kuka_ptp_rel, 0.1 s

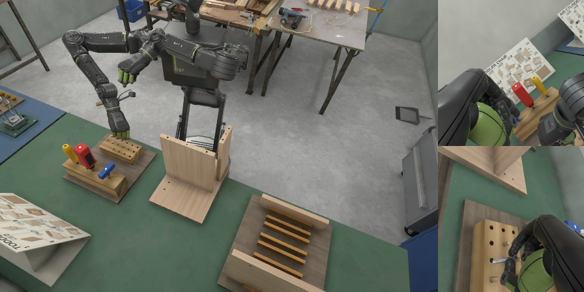R joints 100 73 -120 126 60 -37 15, 418 -242 897, 14 -12 -98, 67 74 1, 0, tips 18 36 106, 19 55 107, 7 43 67, -10 42 60, -21 41 54. L joints 113 -1 -81 112 55 -80 92, 359 -195 1166, 27 -28 -92, -81 45 -38, 0, tips 21 -44 80, 17 -47 124, 6 -43 74, -10 -40 66, -22 -39 59. Torso joints 417. Base. Camera 1086 289 1778, -63 -8 -77, -19 98 6

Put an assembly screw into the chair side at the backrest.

R: PTP_REL {A1 2.28, A2 -0.12, A3 -1.38, A4 0.25, A5 1.13, A6 -0.25, A7 -0.18}
L: PTP_REL {A1 0.04, A2 0.02, A3 0.07, A4 -0.08, A5 0.10, A6 0.02, A7 -0.11}
